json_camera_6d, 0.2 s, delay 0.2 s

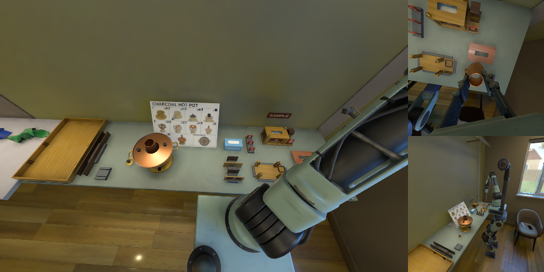R 572 63 619, 1 58 82, 92 -33 22, 36. Base. Camera 1492, 0 -58 -81
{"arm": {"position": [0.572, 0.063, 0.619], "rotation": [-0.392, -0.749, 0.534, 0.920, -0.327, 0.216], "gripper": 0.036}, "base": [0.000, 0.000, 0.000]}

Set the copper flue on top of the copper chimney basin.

{"arm": {"position": [0.471, 0.046, 0.618], "rotation": [-0.338, -0.766, 0.546, 0.941, -0.278, 0.193], "gripper": 0.026}, "base": [0.000, 0.000, 0.000]}
